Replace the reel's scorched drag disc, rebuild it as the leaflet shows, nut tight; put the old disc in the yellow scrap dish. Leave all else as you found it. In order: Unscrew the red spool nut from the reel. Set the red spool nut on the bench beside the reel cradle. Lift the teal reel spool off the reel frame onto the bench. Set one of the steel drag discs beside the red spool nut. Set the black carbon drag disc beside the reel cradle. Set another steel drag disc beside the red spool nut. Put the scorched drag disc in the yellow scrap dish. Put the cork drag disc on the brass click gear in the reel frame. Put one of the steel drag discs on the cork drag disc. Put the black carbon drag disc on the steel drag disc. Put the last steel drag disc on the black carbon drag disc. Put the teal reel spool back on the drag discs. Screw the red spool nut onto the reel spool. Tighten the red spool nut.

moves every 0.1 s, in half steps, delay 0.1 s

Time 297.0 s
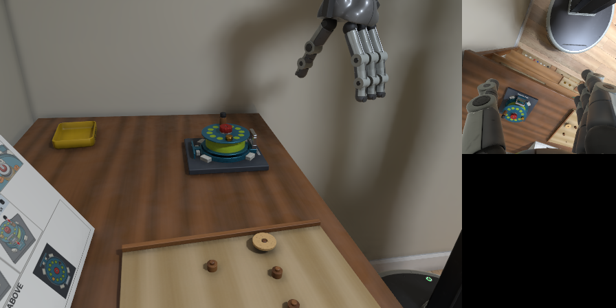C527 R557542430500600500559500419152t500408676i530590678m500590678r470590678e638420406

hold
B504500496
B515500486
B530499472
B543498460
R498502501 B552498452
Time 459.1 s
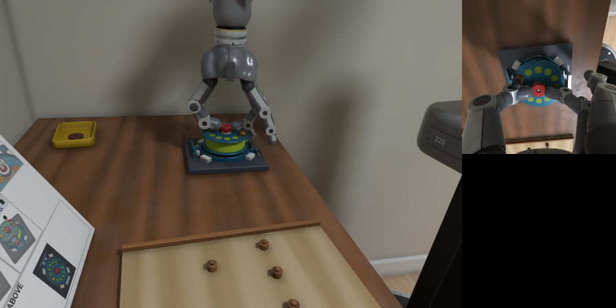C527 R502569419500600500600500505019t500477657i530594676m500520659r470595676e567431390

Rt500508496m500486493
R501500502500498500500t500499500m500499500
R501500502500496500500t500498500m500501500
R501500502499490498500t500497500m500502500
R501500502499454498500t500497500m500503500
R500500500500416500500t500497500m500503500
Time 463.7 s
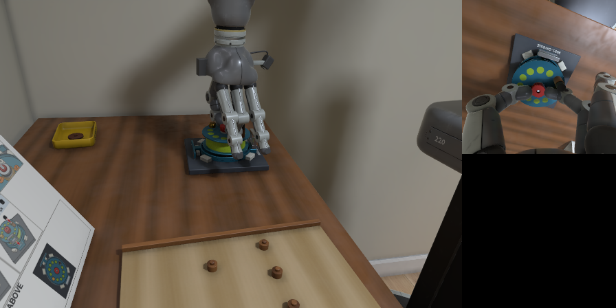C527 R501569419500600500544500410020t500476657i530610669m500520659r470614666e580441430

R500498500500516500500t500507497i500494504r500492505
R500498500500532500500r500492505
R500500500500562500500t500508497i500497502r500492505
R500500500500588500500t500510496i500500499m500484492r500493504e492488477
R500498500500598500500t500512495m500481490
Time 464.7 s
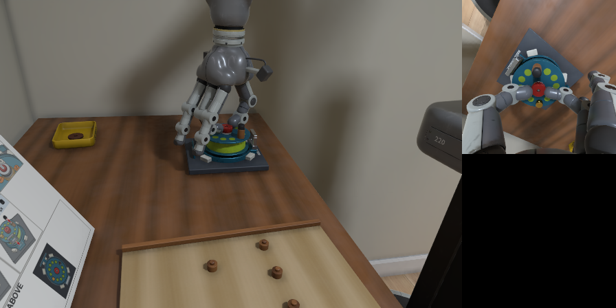C527 R501569419500600500424500435020t500477657i530599675m500520660r470598675e577437419

R500500500500598500500r500499500
R500498500500598500500i500498500r500499500
R500498500500598500500i500497501r500498501e492492477
R498498501500598500500
R500500500500598500500
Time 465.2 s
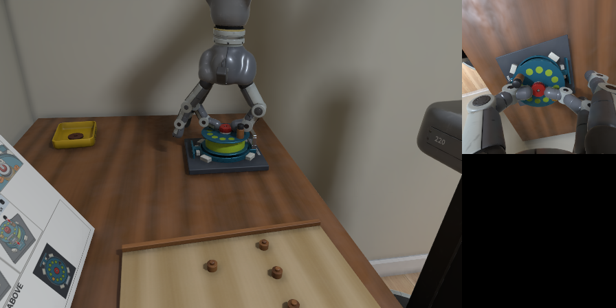C527 R501569419500600499403500524020t500477657i530595676m500520660r470596676e574434412

R500498500500598500500
R500498500500598500500
R500500500500598500500e493496479
R498500501502598499500
R498498501502598499500
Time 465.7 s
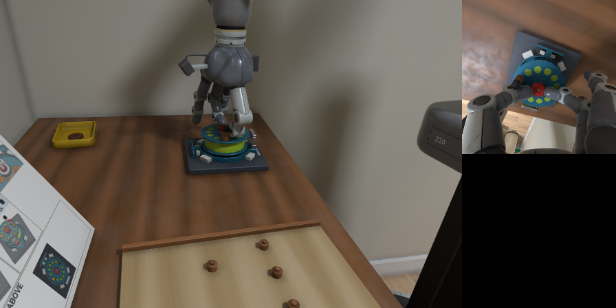C527 R501569419500600500471500596020t500476657i530594676m500519660r470595676e571432404

R498498501500598500500
R499500503500596500500
R501500502500592500500e495498483
R498500501500584500500
R499500503500576500500
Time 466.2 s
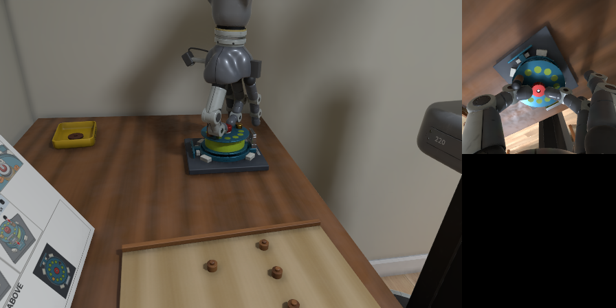C527 R502569419500600500557500582020t500477657i530594676m500520660r470595676e569431397

R501500502500568500500
R502500499500560500500
R502500499500556500500
R500502500502550499500
R501502502502546499500
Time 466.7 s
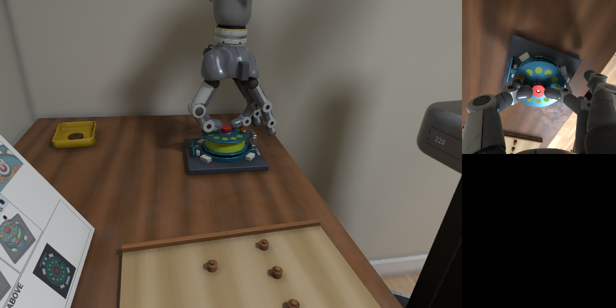C527 R501569419499600500592501539019t500477657i530594676m500519660r470595676e568431393

R501502502499542498500e497500497
R501502502499536498500
R502504499500532500500t500515492m500473482
R501504497500526500500
R501504497499514498500
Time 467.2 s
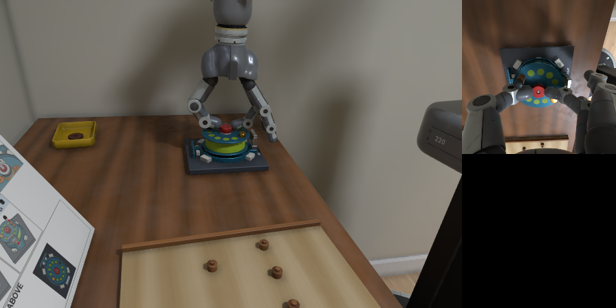C527 R502568419499600500600501507019t500477657i530594676m500519660r470595676e568431391

hold
hold
R500504496500514500500
R500504496500526500500
R498504496499520498500
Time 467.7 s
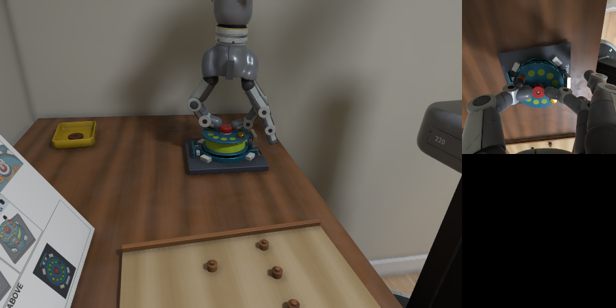C527 R502568419499600500600501495019t500477657i530594676m500519660r470595676e567431390

hold
hold
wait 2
R498506496500498500500t500508497m500485493
Rt500499500m500499500
Rt500498500m500501500
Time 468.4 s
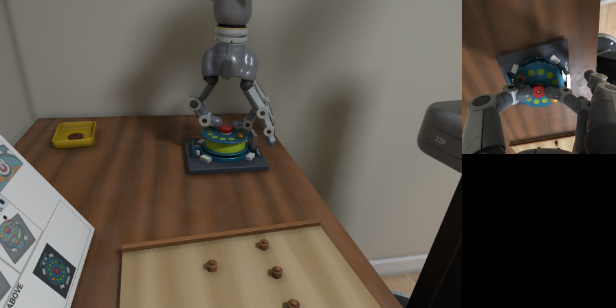C527 R502568419499600500600501492019t500477657i530594676m500519660r470595676e567431390

R498502496t500497500m500503500
R499484498t500496500m500503500
R501458497t500492501i500509496m500508500r500508496
R507430497500500500500t500492501i500517491m500509500r500517491
R515412494i500517491r500517490
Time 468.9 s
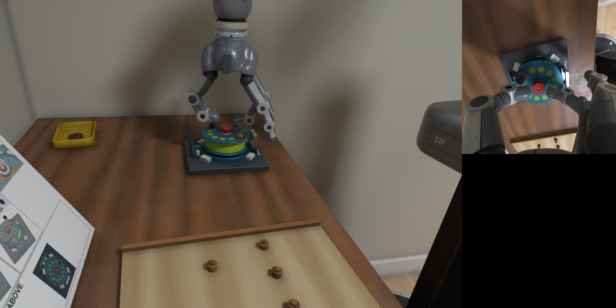C527 R502562419500600500600500492031t500471657i530599675m500526660r470599675e573428388

R532410488i500516489r500515490
R549416481i500514490r500511491
R556422478i500511491r500511491
R553428477i500507494r500508493
R542446482i500504497
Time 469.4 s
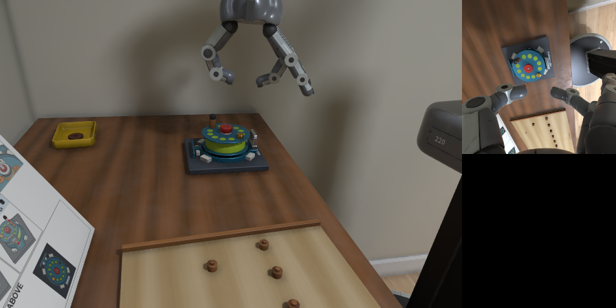C527 R511541415499600500600501492041t500467657i530621660m500531660r470619661e591421383

R527466491
R511484495r500501499
hold
R500500500
hold
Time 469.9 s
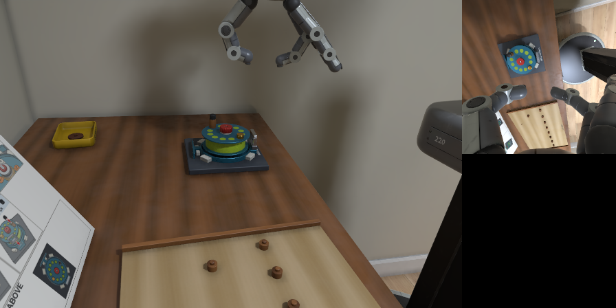C527 R518532412499600500600501492041t500466658i530625657m500531660r470624657e601419380

hold
hold
hold
hold
hold
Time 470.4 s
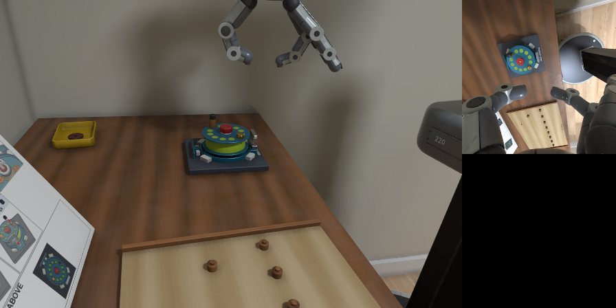C527 R518532413500600500600500492041t500466658i530625657m500531660r470624657e600419380

hold
hold
hold
hold
hold
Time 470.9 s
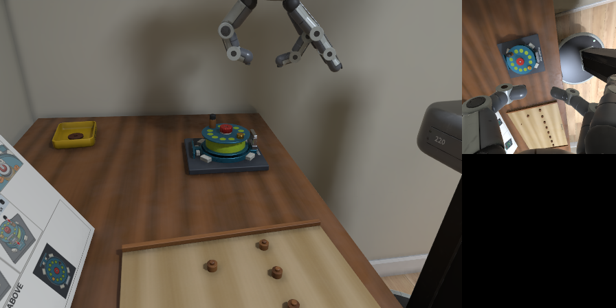C527 R518532413500600500600500492041t500466658i530625657m500531660r470624657e600419380

done
